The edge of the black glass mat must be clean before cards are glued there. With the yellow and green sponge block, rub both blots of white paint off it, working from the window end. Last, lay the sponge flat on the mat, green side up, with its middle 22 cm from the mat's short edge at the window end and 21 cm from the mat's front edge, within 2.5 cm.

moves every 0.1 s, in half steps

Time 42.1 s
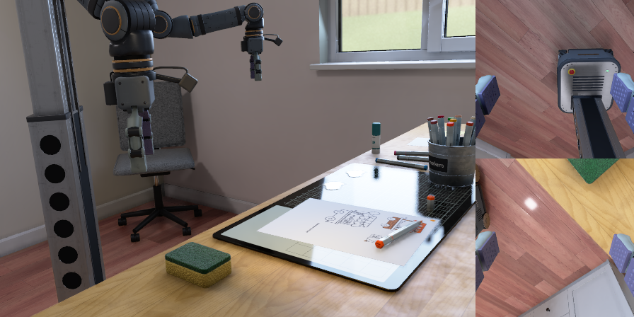C513 R458544436500600500509500400106e408437477 L515530665500600500509500400106e434479659

R497496502 L498498501
R503496498498508494500
R514494492496520488500 L498498501
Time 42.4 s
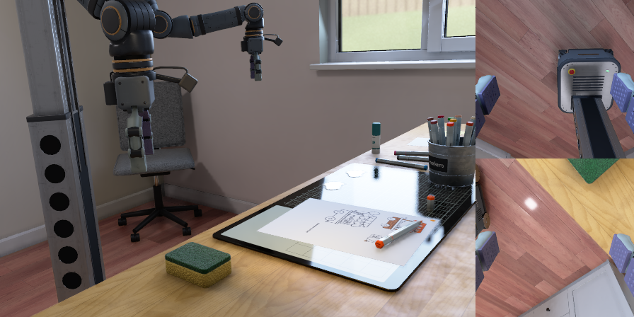C513 R458544436500600500508500400106e408437477 L515530665500600500509500400106e434479659

R522492485494530479500
R526490485492538473500
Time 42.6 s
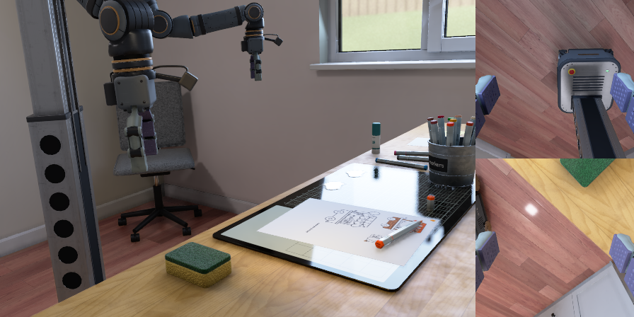C513 R459544435503600499504499400106e408437477 L515530665500600500509500400106e434479659

R523490484491542472500
R523490487491542472500
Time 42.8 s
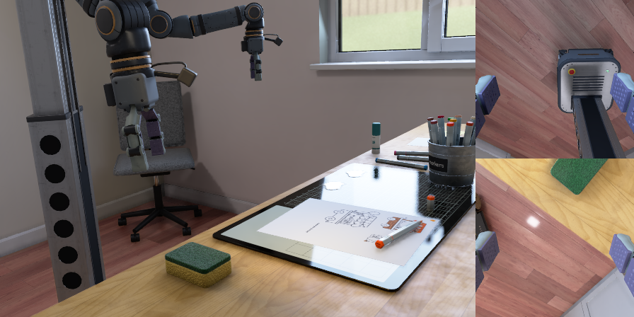C513 R462543433511599495491496401106e408434476 L515530665500600500509500400106e434479659

R520490487492544471500
R521490488492542471500
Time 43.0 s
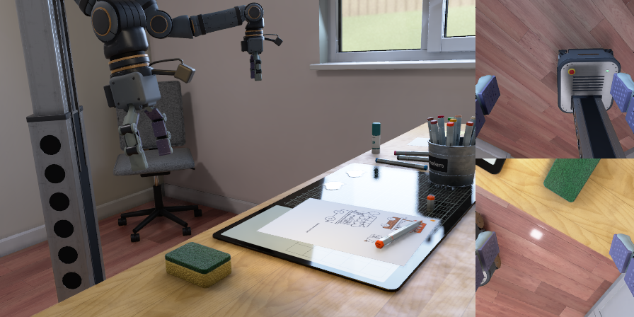C513 R464543432517598491479495402106e408431475 L515530665500600500509500400106e434479659

R520490487491542469500
R520492487489542470500
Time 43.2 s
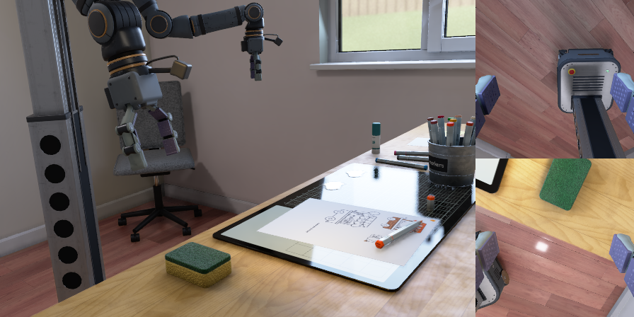C513 R465543431522597488471495405106e408429475 L515530665500600500509500400106e434479659

R519492485489542470500
R519490485491544472500
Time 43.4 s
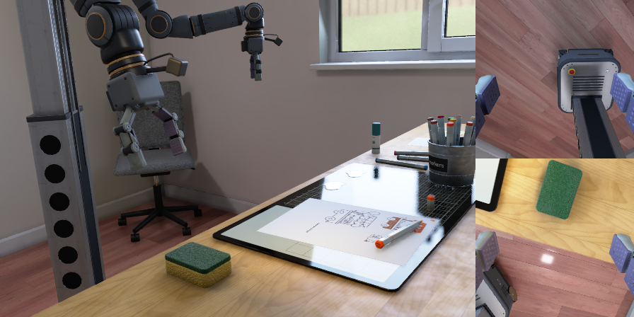C513 R467542429529594481457495410106e408428475 L515530665500600500509500400106e434479659

R523490484492542471500
R526488485493540472500
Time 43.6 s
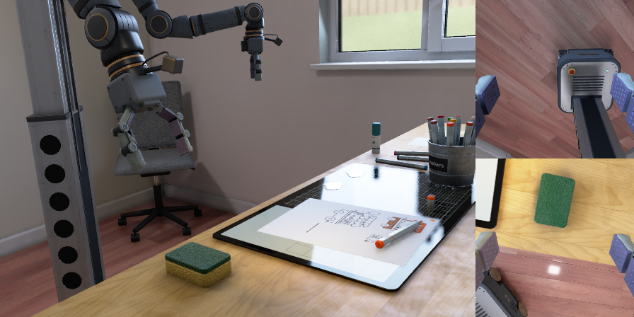C513 R469542428533591475447496415106e408427474 L515530665500600500509500400106e434479659

R524490489494532477500
hold
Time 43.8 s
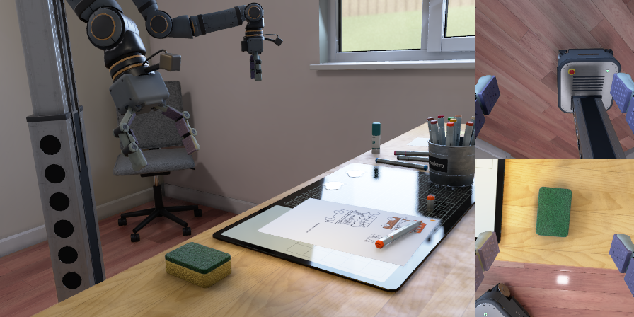C513 R471541427537588471439499421106e407429475 L515530665500600500509500400106e434479659

hold
hold
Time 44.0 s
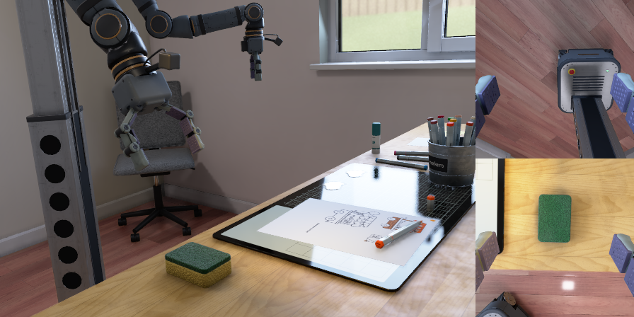C513 R472541426538587469436500423106e406430475 L515530665500600500509500400106e434479659

hold
hold
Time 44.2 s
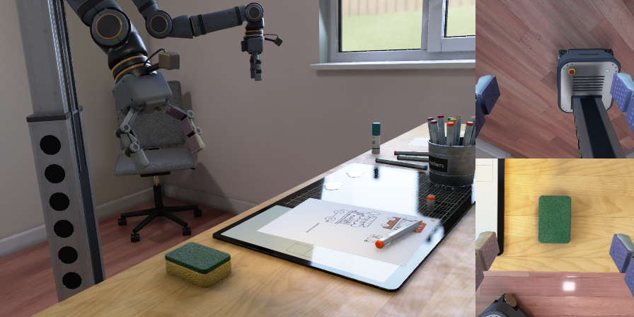C513 R472541426538587468436500424106e406430475 L515530665500600500509500400106e434479659

hold
R497500502e500506500 L497502502
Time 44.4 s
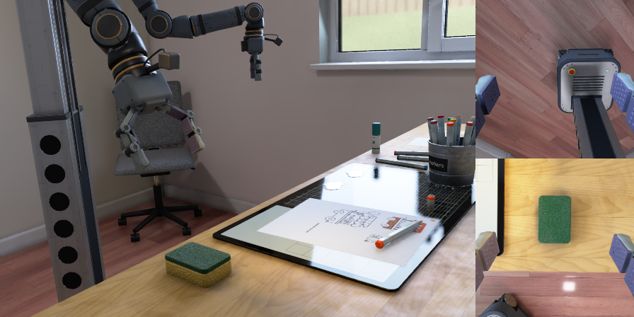C513 R472541426538587468436500424106e406430475 L515530665500600500509500400106e434479659

R497512502e500518500 L497514502e502516499
R497528502e500534500 L497532502e502532499
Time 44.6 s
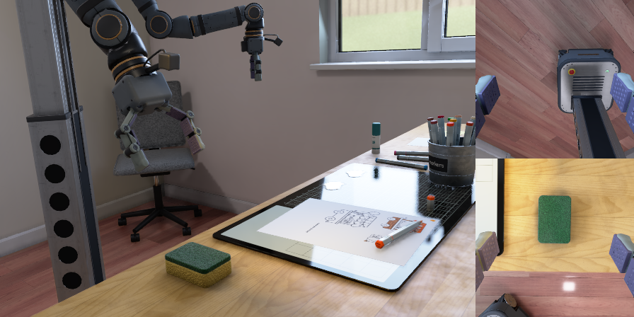C513 R472542426538587468436500424106e406430475 L515531665500600500509500400106e434479659

R497548502e492560503 L498550501e502546499
R498564501e486584508 L498566501e502554499
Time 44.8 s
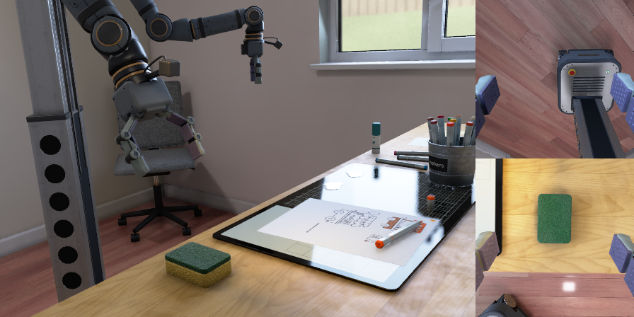C513 R472545426538587468436500424106e406434475 L515534665500600500509500400106e434482659

R498568501e486588508 L498570501e502558499
R498564501e492578506 L498566501e502560499
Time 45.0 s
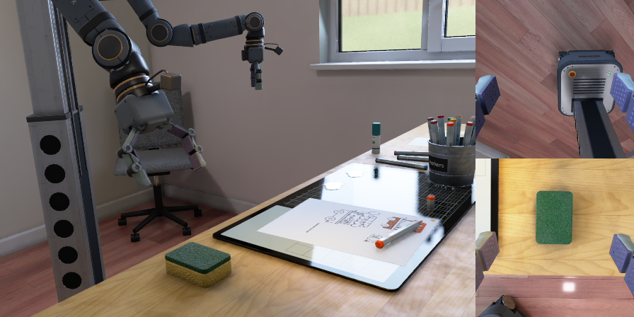C513 R472550426538587468435500424106e405441476 L515540665500600500509500400106e434487659

R497560502e497570502 L497562502e502560499
R497554502e500560500 L497556502e502560499
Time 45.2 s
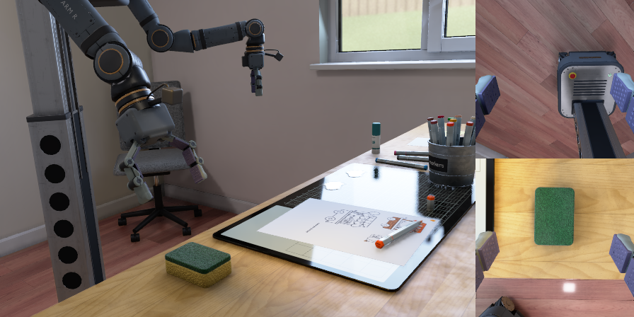C513 R472555426538587468436500424106e404446476 L515545665500600500509500400106e434491659

R498554504e500558500 L497556502e502558499
R498554504e500560500 L498556501e502558499
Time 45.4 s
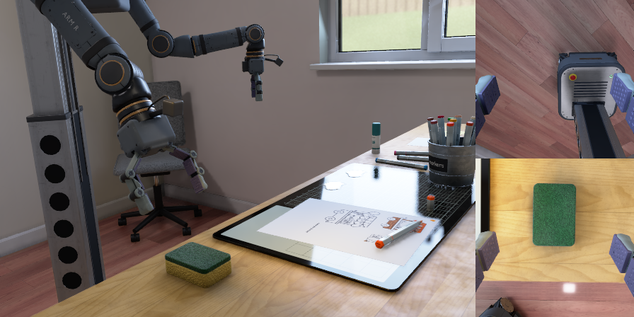C513 R472560426538587468436500424106e404450476 L515549665500600500509500400106e434496659

R498554504e500560500 L498556501e502558499
R498546501e508544497 L498548501e502558499
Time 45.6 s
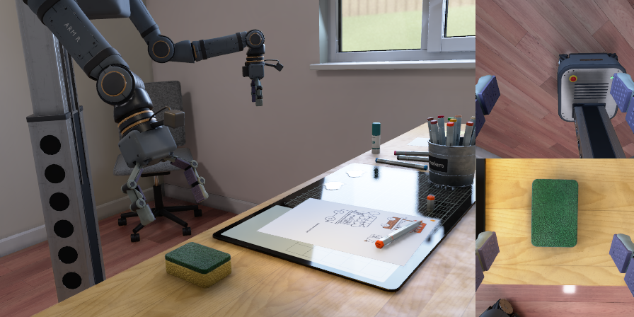C513 R472564426538587468436500424106e404455476 L515553665500600500509500400106e434500659

R498532501e514522492 L498534501e502548499
hold
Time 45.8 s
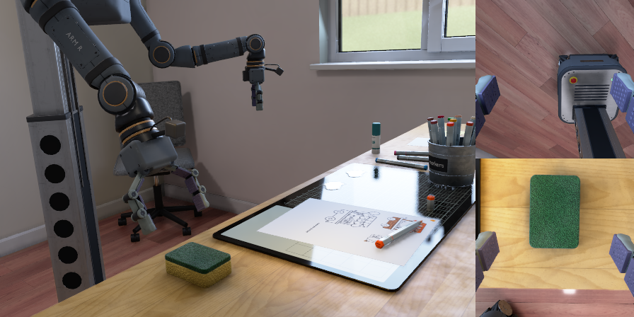C513 R472567426538587468435500424106e405457476 L515557665500600500509500400106e434504659

hold
hold
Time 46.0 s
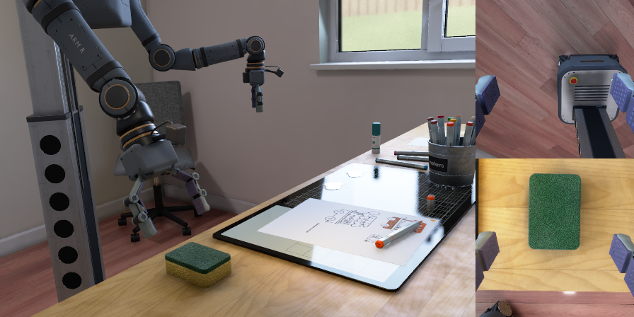C513 R472568426538587468436500423106e406457475 L515558665500600500509500400106e434506659

hold
hold
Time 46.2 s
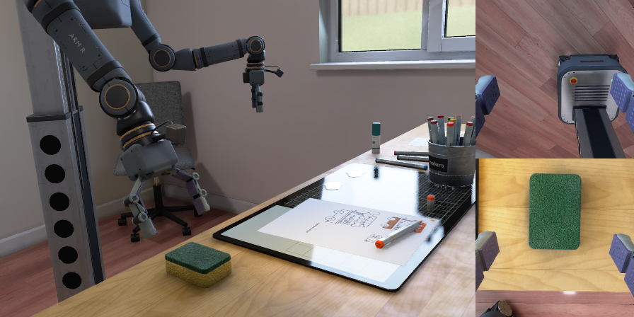C513 R472568426538587468436500424106e406457475 L515558665500600500509500400106e434506659

R502510496499502498486
R509526488
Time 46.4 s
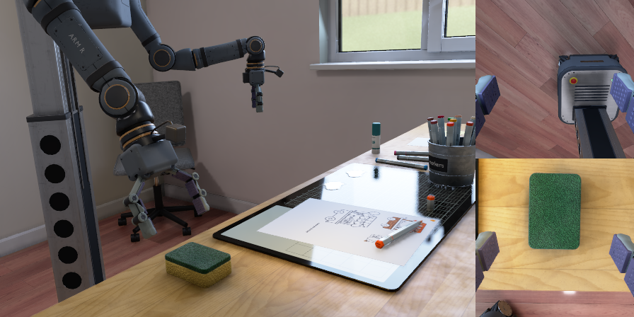C513 R472569426538587468436500424106e406458475 L515558665500600500509500400106e434506659

R518544484
R520556484500500500500
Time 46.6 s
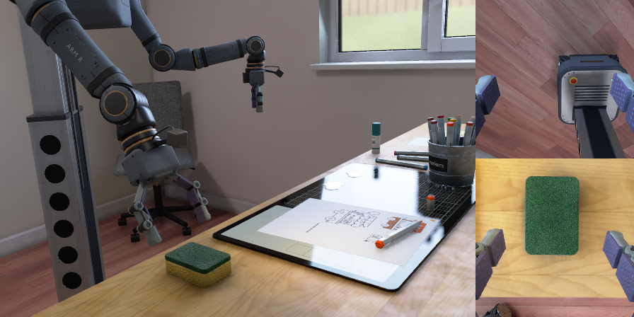C513 R473571424538586467435500424092e404465478 L515558665500600500509500400106e434506659

R521556488
R518548494
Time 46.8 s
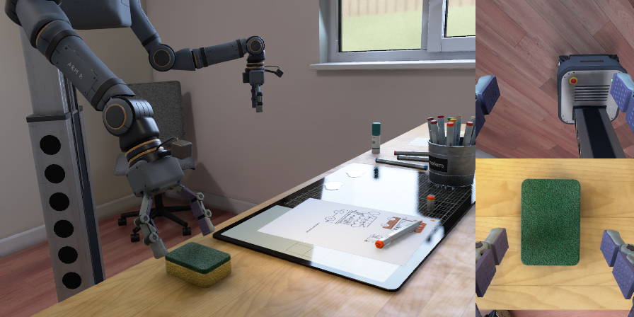C513 R475576423538586467435500424092e404474482 L515558665500600500509500400106e434506659

R512530499
hold
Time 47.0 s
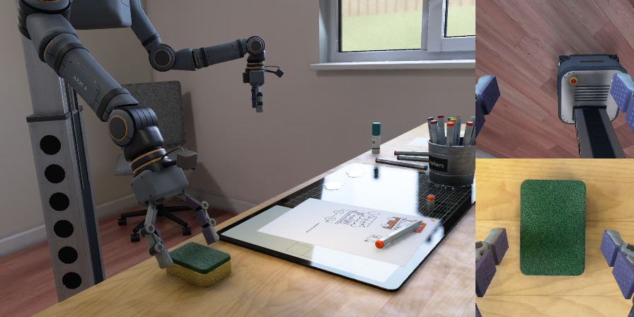C513 R476579422538587468435500424092e407480484 L515558665500600500509500400106e434506659

hold
hold
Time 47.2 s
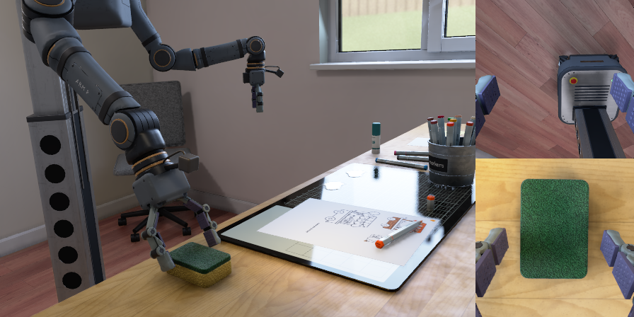C513 R476580422538587468435500424092e407481485 L515558665500600500509500400106e434506659

R498498501
hold
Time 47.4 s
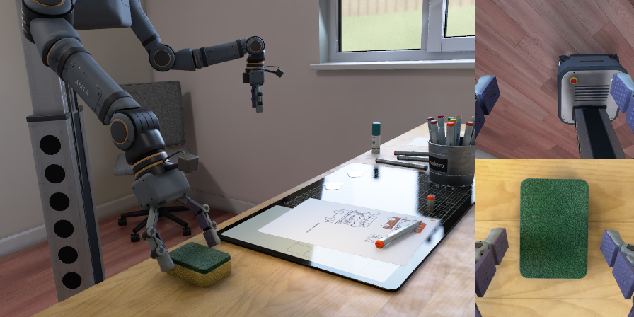C513 R476580422538587468435500424092e407481485 L515558665500600500509500400106e434506659

hold
R498496501500500500460
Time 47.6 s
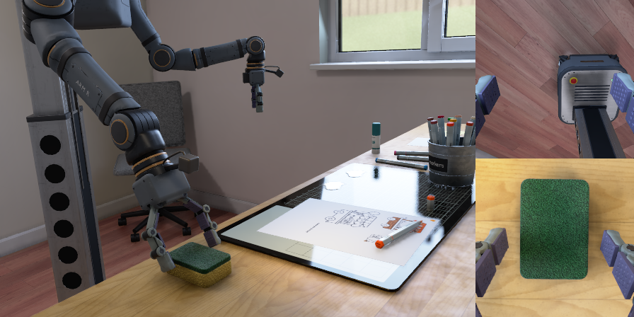C513 R476580422538587467435500424092e408481485 L515558665500600500509500400106e434506659

R498496501500500500460
R498496501500500500460
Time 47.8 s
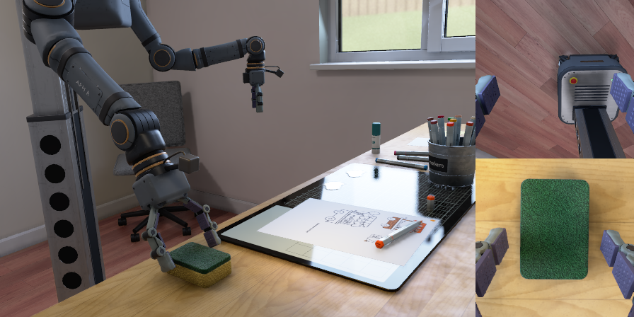C513 R476580422538587468435500424090e408481485 L515558665500600500509500400106e434506659

R498496501500500500460
R497496502500500500462
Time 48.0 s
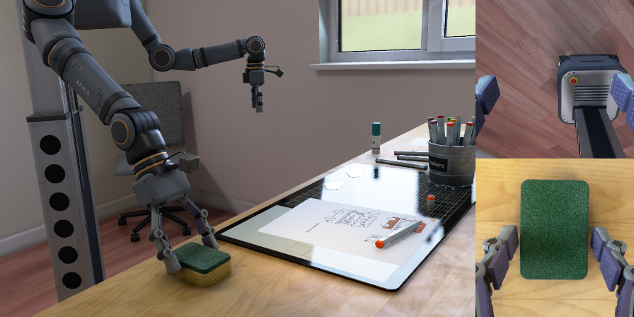C513 R477580422538587468435500424067e408481485 L515558665500600500509500400106e434506659

hold
R497498502
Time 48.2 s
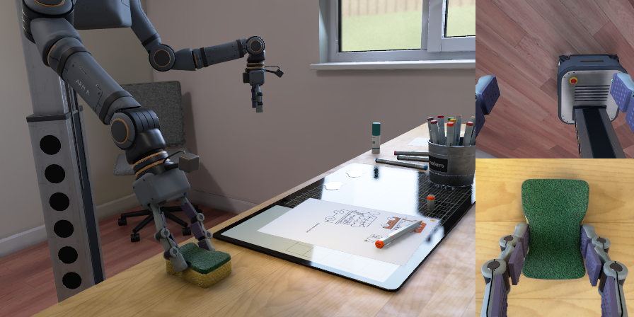C513 R476579422538587468435500424045e408480485 L515558666500600500509500400106e434506659

hold
hold
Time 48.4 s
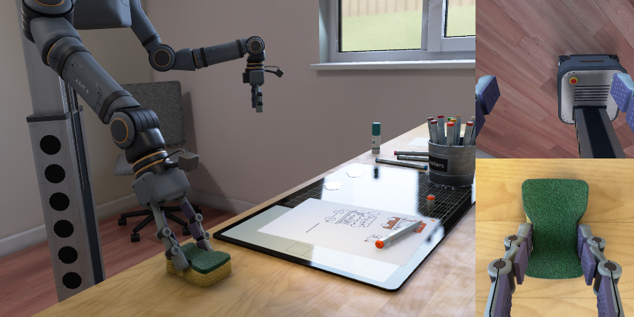C513 R476579422538587467435500424044e408481485 L515558666500600500509500400106e434506659

hold
hold
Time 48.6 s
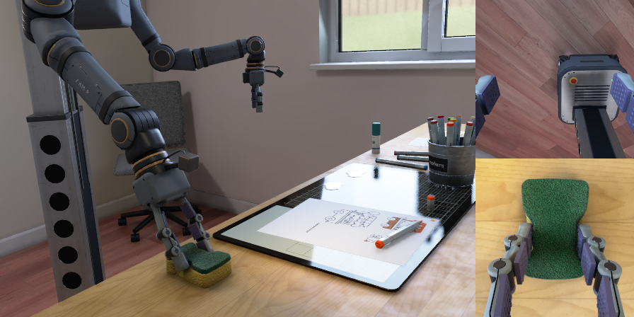C513 R476579422538587468435500424044e408481485 L515558665500600500509500400106e434506659

R499478508
R504454518
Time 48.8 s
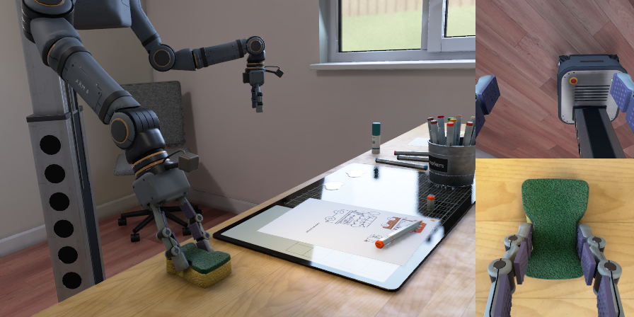C513 R476579422538587468435500424044e407480485 L515558665500600500509500400106e434506659

R515428539498498501500
R532416564500496500500
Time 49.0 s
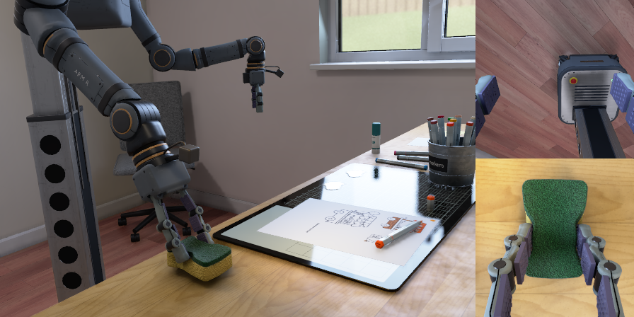C513 R477575423538586467435500424043e405474482 L515558665500600500509500400106e434506659

R553428593500494500500
R571452612502492499500
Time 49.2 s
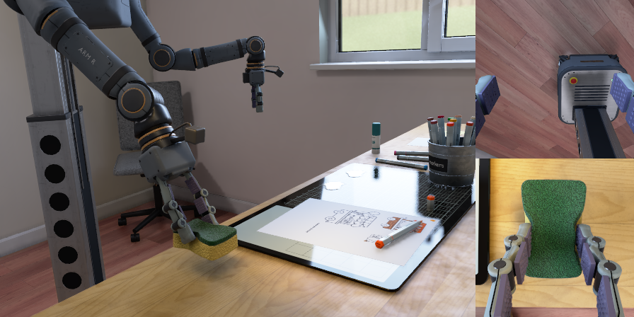C513 R479570426538586467436499424043e406465477 L515558665500600500509500400106e434506659

R584476622503492500500
R590488620502492499500
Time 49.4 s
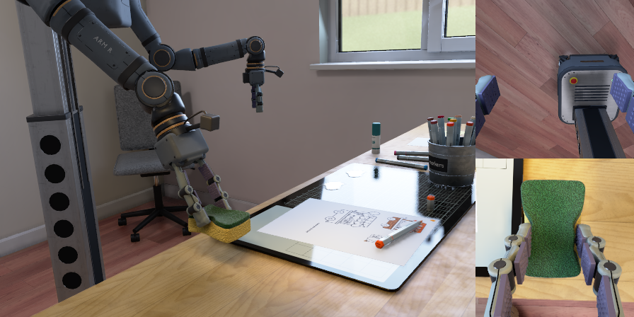C513 R486566437539586468437499422043e407463477 L515558666500600500509500400106e434506659

R593494618500492500500
R594496617500490500500
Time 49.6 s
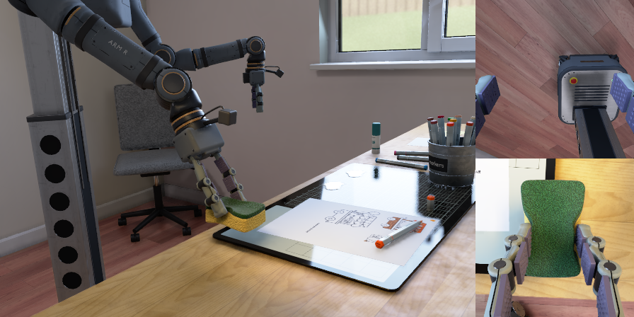C513 R493566446539587469439500421043e407469479 L515558665500600500509500400106e434506659

R596498618500490500500
R597498620502490499500
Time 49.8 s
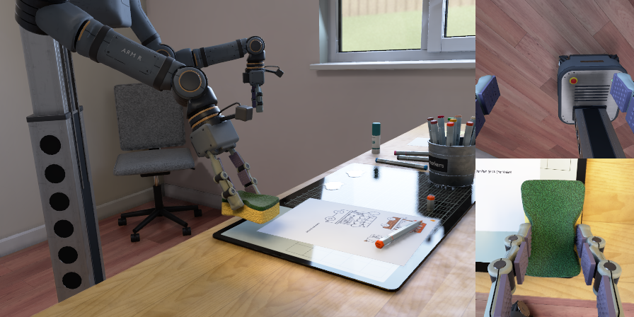C513 R500566454540587470441499419043e407477483 L515558665500600500509500400106e434506659

R597500620500490497500
R597500620500490497500
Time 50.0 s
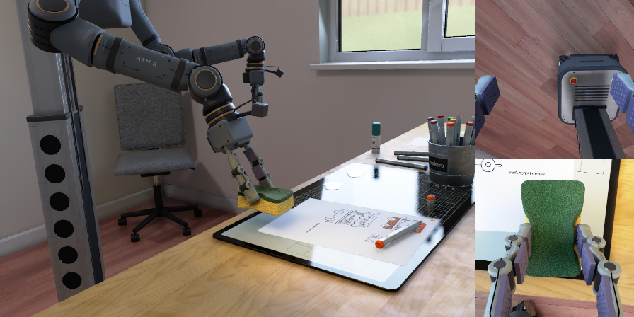C513 R508566463541587471443500418043e410485488 L515558665500600500509500400106e434506659

R596500618
R596498618499492498500
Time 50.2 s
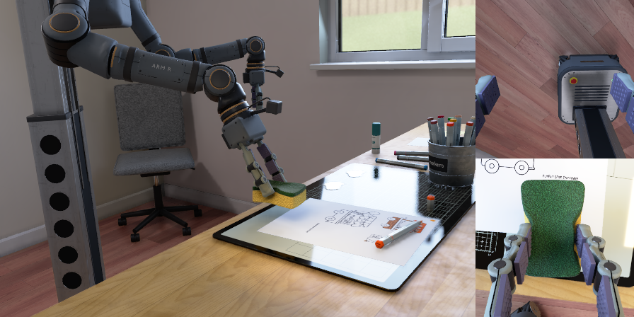C513 R515567472542587472445500417043e414493495 L515558665500600500509500400106e434506659

R593498615
R588498609500494500500
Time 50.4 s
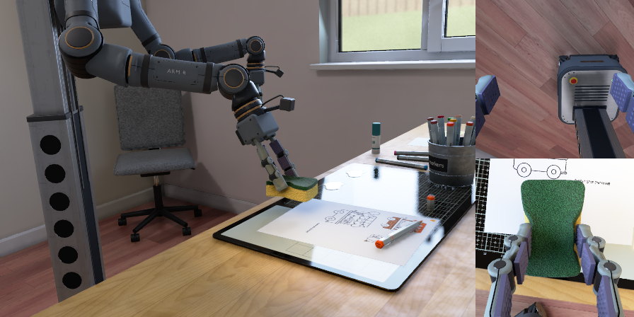C513 R523567481542586473446500416043e419499503 L515558665500600500509500400106e434506659

R573498590
R556498571502496499500
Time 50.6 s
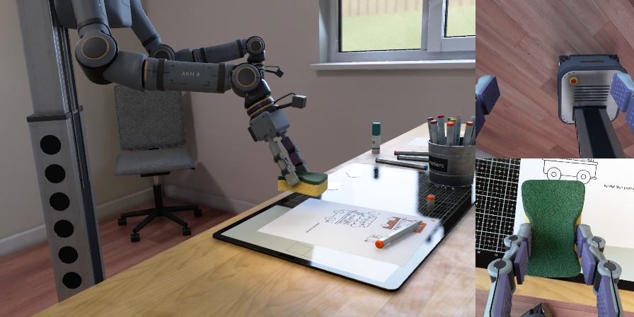C513 R529567488542587473447500415043e425502510 L515558665500600500509500400106e434506659

R533498545
hold
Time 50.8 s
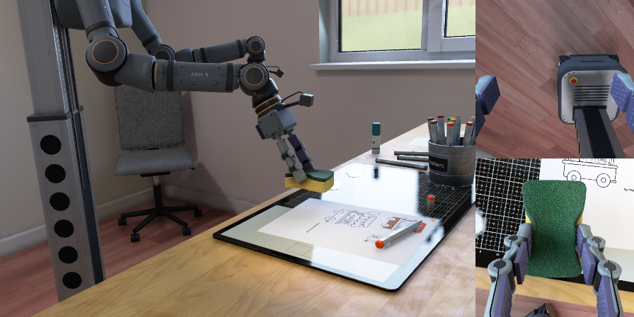C513 R533567493543587474448500415043e428504514 L515558666500600500509500400106e434506659

hold
hold
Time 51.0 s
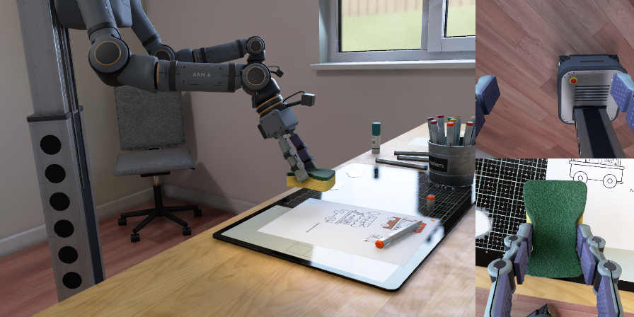C513 R533567494543587474448500415043e429504515 L515558665500600500509500400106e434506659

hold
hold
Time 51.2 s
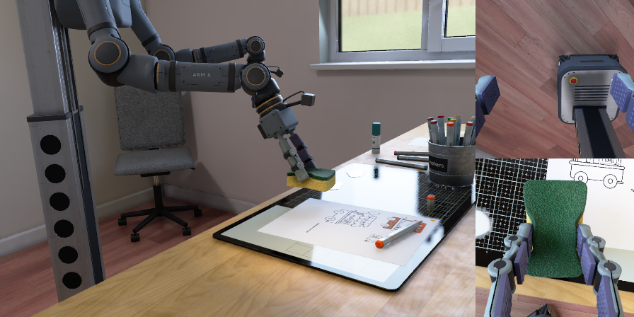C513 R533567494543586474448500414043e429504515 L515558665500600500509500400106e434506659

hold
R497496502
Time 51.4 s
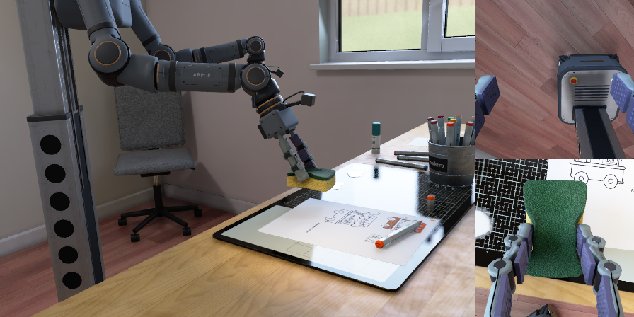C513 R534567494543586474448500414043e429504515 L515558665500600500509500400106e434506659

R497494502498500501500
hold
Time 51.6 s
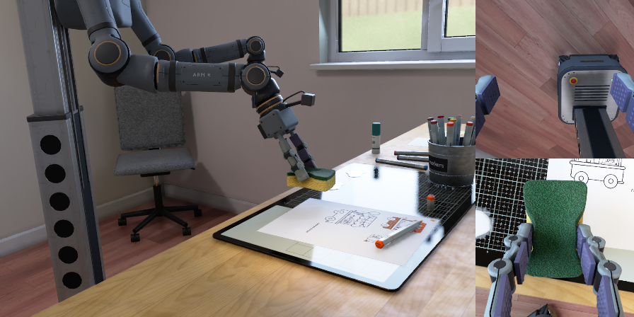C513 R533567494543586474448500414043e429504515 L515558665500600500509500400106e434506659

hold
R498496501
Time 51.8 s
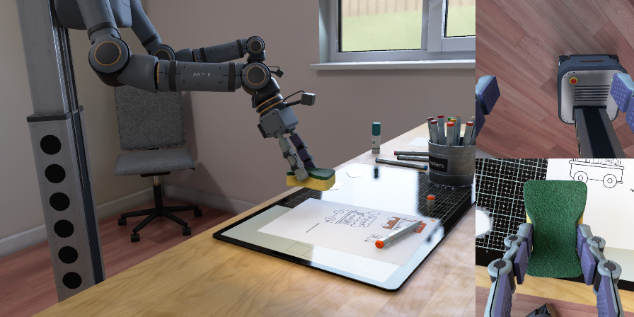C513 R533567494543587474448500414043e429504515 L515558665500600500509500400106e434506659

hold
hold
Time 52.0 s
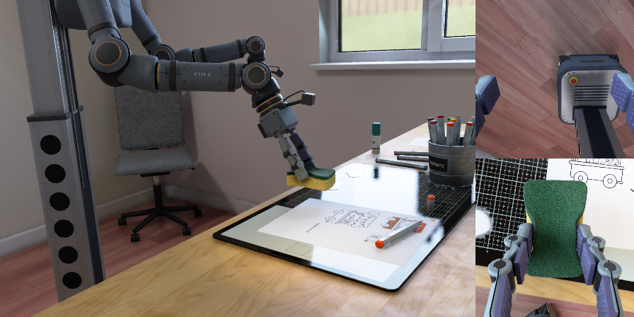C513 R533567494543587474448500414043e429504515 L515558665500600500509500400106e434506659

hold
L498502501
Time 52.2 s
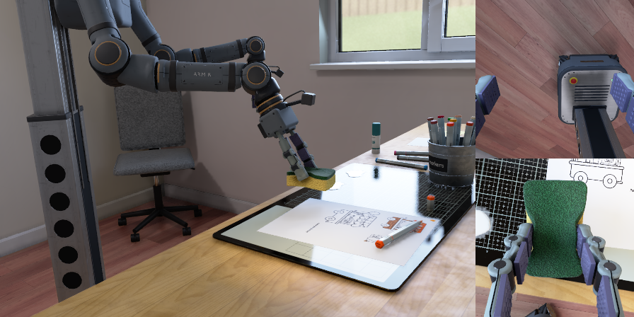C513 R533567494543587474448500414043e429504515 L515558665500600500509500400106e434506659

Re502506499 L498506501e503506500
Re499512496 L498512501e503512500
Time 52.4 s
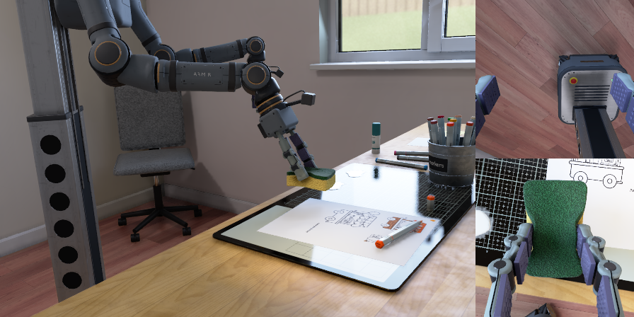C513 R533567494543587474448500414043e429504515 L515558665500600500509500400106e434506659

Re499518493 L497518502e503520500
R497496500e498522491 L497522502e503526500
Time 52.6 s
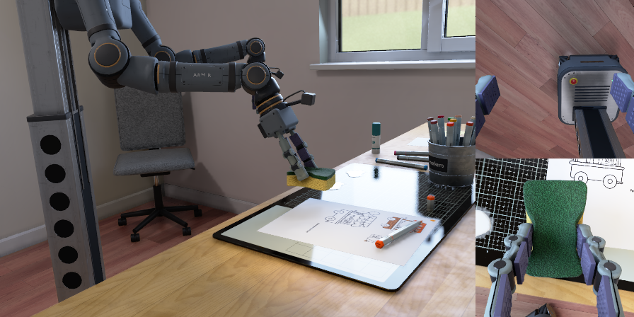C513 R533567494543587474448500414043e428505514 L515560665500600500509500400106e434508659

Re499526488 L497528502e503530500
Re499530488 L497534500e503534500
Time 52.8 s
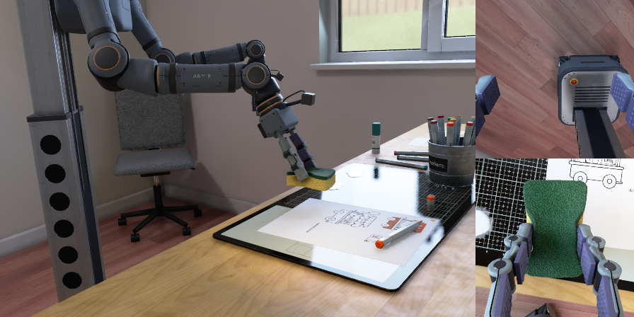C513 R533567494543587474448500414043e428507513 L515562666500600500509500400106e434510659

Re499532486 L497538500e503538500
R498496501e500536484 L497542500e503544500
